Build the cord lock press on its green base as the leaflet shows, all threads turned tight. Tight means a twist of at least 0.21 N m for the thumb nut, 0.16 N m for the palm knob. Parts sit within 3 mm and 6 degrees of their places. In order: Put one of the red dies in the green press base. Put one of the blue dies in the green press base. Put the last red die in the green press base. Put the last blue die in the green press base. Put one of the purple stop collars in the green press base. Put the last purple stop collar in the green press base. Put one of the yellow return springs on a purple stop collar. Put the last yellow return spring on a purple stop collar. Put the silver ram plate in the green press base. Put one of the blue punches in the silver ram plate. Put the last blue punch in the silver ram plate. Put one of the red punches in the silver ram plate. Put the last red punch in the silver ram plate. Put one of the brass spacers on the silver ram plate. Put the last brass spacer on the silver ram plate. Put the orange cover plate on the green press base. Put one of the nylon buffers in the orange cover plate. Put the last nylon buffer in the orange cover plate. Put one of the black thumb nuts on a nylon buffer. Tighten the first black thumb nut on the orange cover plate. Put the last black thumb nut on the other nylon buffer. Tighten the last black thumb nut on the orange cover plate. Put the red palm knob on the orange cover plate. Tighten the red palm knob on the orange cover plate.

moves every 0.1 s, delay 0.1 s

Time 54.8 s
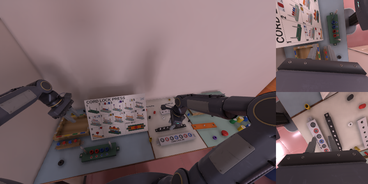C540 R559650343493600501517500598038e580544283 L410622340534594499495501400031e398553263

R557510496498503489500 L471472515
R559509496498503489500 L477481512
R558509496498504490500e509506505 L485491508
R559509496498504490500 L492497504
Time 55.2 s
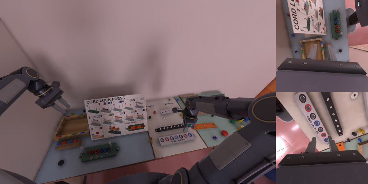C540 R582654342508600498522500597038e581545283 L399611346535594499496500400031e396557269

R560509496498503489500 L498499501500499501500
R558509496498503489500
R558509496497503489500
R557511496497503490500
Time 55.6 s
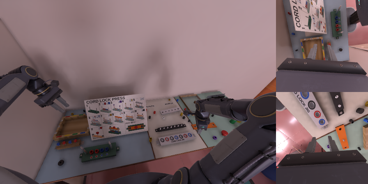C540 R606658340522597494527500596038e585548286 L398611347534594499497500400031e395558271

R557512496497503490500
R556514496498503491500
R553516496498503492500
R545518497498503493500
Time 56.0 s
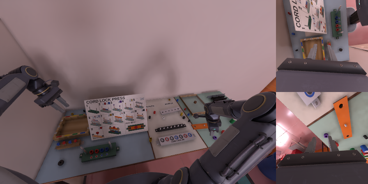C540 R630664339534593489531500595038e590553293 L398611347534594499497500400031e395558271

R536518497499502494500
R524516499
R515512498500500498500
R507506499
